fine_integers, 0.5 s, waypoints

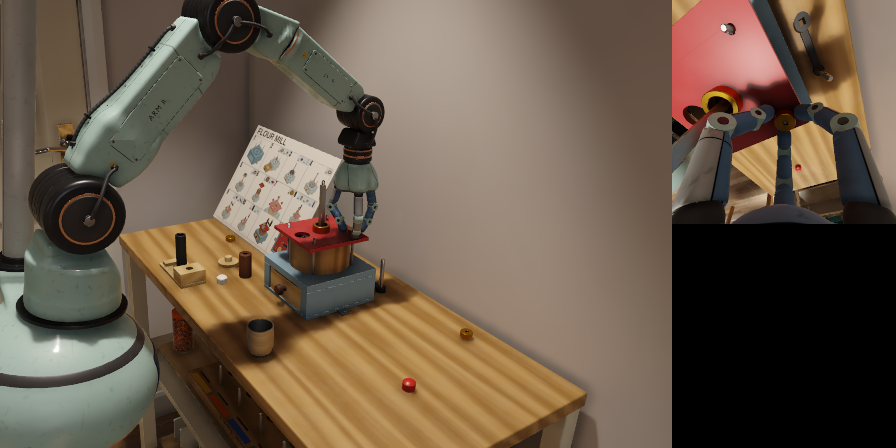R 530 17 169, 1 0 -100, 54 -84 0, 28, tips 0 -21 147, 20 11 147, -19 11 146. Base. Camera -203 -941 641, 54 76 -36, 82 -57 5
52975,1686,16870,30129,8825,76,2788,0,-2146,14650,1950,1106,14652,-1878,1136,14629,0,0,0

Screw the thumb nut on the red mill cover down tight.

52972,1628,16839,26710,16533,37,669,0,-1415,14386,956,539,14327,-925,661,14281,-7,12,0
